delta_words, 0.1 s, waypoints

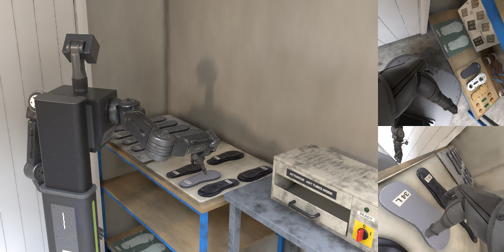R 46 909 1836, 14 98 11, -58 0 81, 56, tips 13 -7 104, 13 86 105, 5 37 62, -8 33 55, -18 33 50. L -436 1334 1955, 83 48 -29, 22 -75 -63, 81, tips 13 10 103, 18 -89 104, 3 -90 105, -10 -90 102, -24 -88 86. Base. Camera 1804, 0 36 93, 100 0 0

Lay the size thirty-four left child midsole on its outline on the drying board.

R right 1 near 4 ccw 1t500500501i500500500m500500500r500500500l500500499 L left 1 away 1 tipaway 0t500500500r500500500l500500500 B500500499
